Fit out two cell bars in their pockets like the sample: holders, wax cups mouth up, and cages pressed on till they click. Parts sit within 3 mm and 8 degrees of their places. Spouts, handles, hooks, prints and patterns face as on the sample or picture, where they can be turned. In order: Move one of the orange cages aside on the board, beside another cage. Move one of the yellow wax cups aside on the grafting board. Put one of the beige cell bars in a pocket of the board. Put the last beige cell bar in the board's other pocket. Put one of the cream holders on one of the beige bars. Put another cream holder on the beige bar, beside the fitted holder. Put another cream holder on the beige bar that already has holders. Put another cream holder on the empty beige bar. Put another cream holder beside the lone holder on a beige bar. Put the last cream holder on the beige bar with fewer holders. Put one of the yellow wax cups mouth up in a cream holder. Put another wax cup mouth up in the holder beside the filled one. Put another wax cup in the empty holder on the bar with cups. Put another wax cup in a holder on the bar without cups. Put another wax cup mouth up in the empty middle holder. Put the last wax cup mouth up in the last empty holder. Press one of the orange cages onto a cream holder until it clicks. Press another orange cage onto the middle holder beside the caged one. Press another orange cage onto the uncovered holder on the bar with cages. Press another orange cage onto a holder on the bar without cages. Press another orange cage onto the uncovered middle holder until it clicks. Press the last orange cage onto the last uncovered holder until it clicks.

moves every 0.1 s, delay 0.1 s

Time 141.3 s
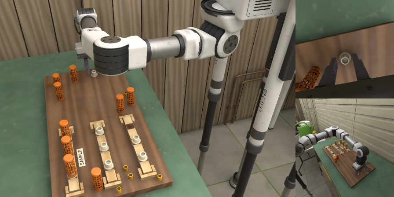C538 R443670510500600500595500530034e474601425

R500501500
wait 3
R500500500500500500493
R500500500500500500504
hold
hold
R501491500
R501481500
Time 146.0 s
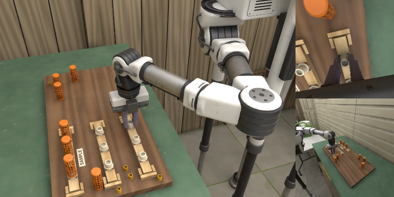C538 R484668430499600500596501530019e558607377

R500500500
hold
hold
hold
hold
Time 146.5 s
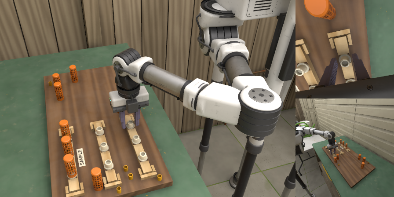C538 R484668430499600500595501530034e558607377

hold
R500492500
R500483500
R500471495500501500500
R499465488500502500493
R498471473500504500500e514491502
R498483460500506500500e520501502
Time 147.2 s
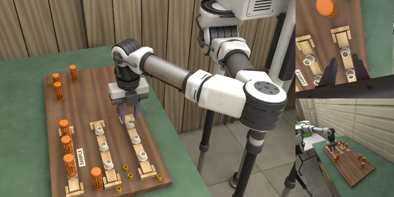C538 R484657427499600500596501529034e560602377

R499496450501508500500e523507503
R499503448500508500500
R499508447500508500500
R498511449500508500500
R499518454500507500500
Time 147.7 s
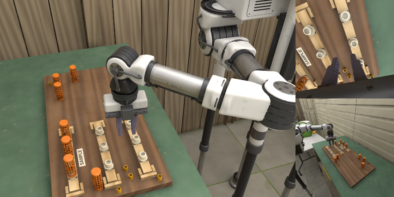C538 R483655404499600500599501517027e570604378

R499524463499506500500
R500525477
R500520490
R500511497
R500504500
